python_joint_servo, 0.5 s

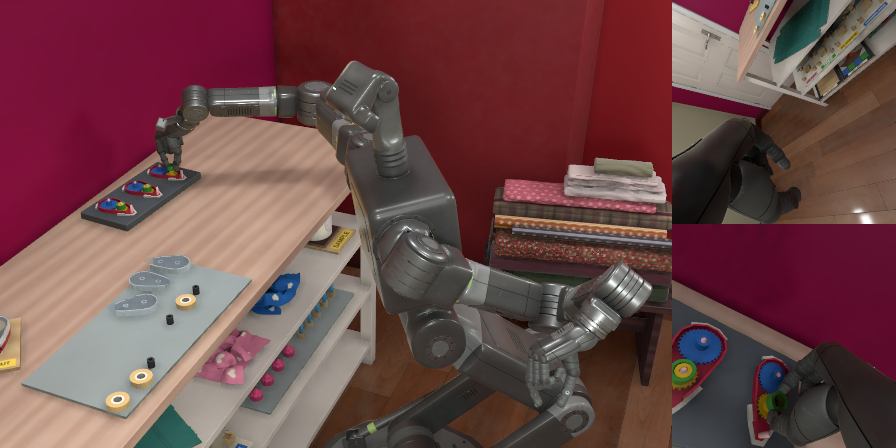R joints 106 81 -95 78 63 -66 50, 507 -648 873, 0 0 -100, 67 -74 0, 9, tips 15 30 124, 15 63 126, 7 45 67, -10 41 59, -22 41 54. L joints -51 -6 130 117 118 -110 -85, -121 463 921, 11 40 -91, -97 26 0, 12, tips 15 -27 124, 16 -65 126, 7 -44 74, -10 -40 66, -21 -39 59. Torso joints 182. Base. Camera 401 1533 1941, -13 -85 -51, -99 16 -1
right.servo_j([1.846, 1.413, -1.655, 1.362, 1.101, -1.159, 0.875])
right.gripper.move(0.009)
right.move_thumb(0.015, 0.030, 0.124)
right.move_index(0.015, 0.063, 0.126)
right.move_middle(0.007, 0.045, 0.067)
right.move_ring(-0.010, 0.041, 0.059)
right.move_little(-0.022, 0.041, 0.054)
left.servo_j([-0.893, -0.111, 2.264, 2.050, 2.064, -1.923, -1.475])
left.gripper.move(0.012)
left.move_thumb(0.015, -0.027, 0.124)
left.move_index(0.016, -0.065, 0.126)
left.move_middle(0.007, -0.044, 0.074)
left.move_ring(-0.010, -0.040, 0.066)
left.move_little(-0.021, -0.039, 0.059)
torso.move(0.182)
base.move(0.000, 0.000, 0.000)

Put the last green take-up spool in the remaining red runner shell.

right.servo_j([1.819, 1.410, -1.664, 1.354, 1.101, -1.126, 0.888])
right.gripper.move(0.000)
right.move_thumb(0.015, 0.035, 0.123)
right.move_index(0.016, 0.057, 0.124)
right.move_little(-0.021, 0.040, 0.054)
left.servo_j([-0.893, -0.112, 2.266, 2.055, 2.067, -1.922, -1.471])
left.move_thumb(0.015, -0.028, 0.124)
left.move_middle(0.007, -0.044, 0.073)
